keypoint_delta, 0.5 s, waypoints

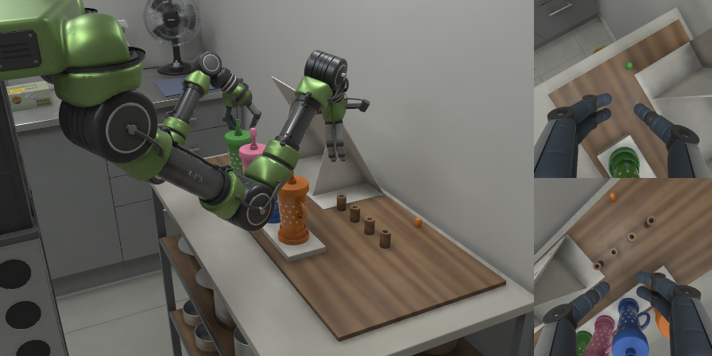R 153 578 1353, 11 99 -1, -18 1 -98, 35, tips 0 -27 145, 12 26 146, -12 26 146. L -96 655 1760, 13 95 29, 97 -7 -22, 30, tips 0 24 146, 12 -24 146, -12 -23 146. Base. Camera 1698, -2 43 90, 100 4 0

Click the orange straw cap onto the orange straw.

R654620494543494473526493486t500500500i500500500m500500500 L500500500496501501505500499t500500500i500500500m500500500
